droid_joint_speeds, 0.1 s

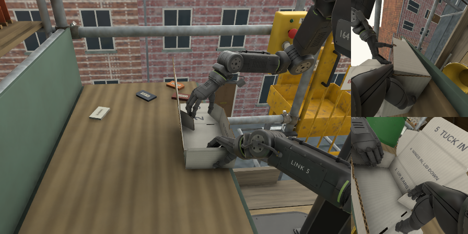R joints -12 27 -5 116 34 -56 -12, 429 -218 84, 11 5 -99, 89 43 12, 62, tips 12 2 105, 18 77 106, 3 77 105, -10 78 102, -23 79 90. L joints 32 31 -79 100 16 -30 -15, 421 -22 38, 53 -5 -85, -2 100 -8, 14, tips 8 -23 104, 17 -49 105, 4 -50 105, -11 -51 102, -24 -48 92. Torso joints 841. Base. Camera 605 507 559, -10 -83 -56, -99 11 1

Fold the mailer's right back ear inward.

[-0.22, -0.43, 0.29, 0.36, -0.46, -0.27, 0.64, 0.22, 0.000, 0.000, 0.000, 0.000, 0.000, 0.000, 0.000, 0.000, 0.000, 0.000, 0.000, 0.000, 0.000, 0.000, 0.000, -0.01, 0.00, 0.00, -0.01, -0.01, 0.01, 0.00, 1.00, 0.000, 0.000, 0.000, 0.000, 0.000, 0.000, 0.000, 0.000, 0.000, 0.000, 0.000, 0.000, 0.000, 0.000, 0.000, 0.003, 0.000, 0.000, 0.00]
